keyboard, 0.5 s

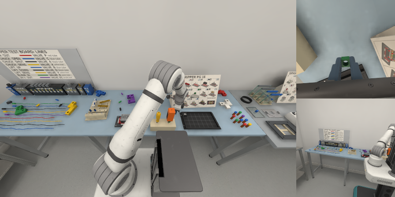R 234 682 505, 0 100 0, 35 0 94, 18. Base. Head -90 46. Camera 738, 0 72 70, 100 0 0

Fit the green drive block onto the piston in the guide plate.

> a98 r64 s14 e22 x18
